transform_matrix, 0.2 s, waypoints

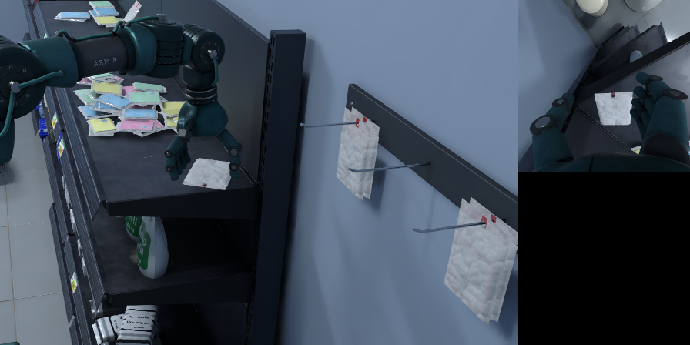R 530 187 66, 11 3 -99, -81 58 -7, 94, tips 0 -58 145, 35 55 147, 12 55 147, -12 55 147, -35 55 147. Camera 174 -950 643, 34 83 -44, 94 -35 7
matrix: -0.570 -0.814 0.114 0.530 -0.816 0.577 0.035 0.187 -0.094 -0.073 -0.993 0.066; gripper: 0.094; thumb: 0.000 -0.058 0.145; index: 0.035 0.055 0.147; middle: 0.012 0.055 0.147; ring: -0.012 0.055 0.147; little: -0.035 0.055 0.147

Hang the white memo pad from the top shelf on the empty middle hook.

matrix: -0.494 -0.869 0.015 0.547 -0.869 0.494 0.010 0.222 -0.016 -0.008 -1.000 0.054; gripper: 0.095; thumb: 0.000 -0.057 0.144
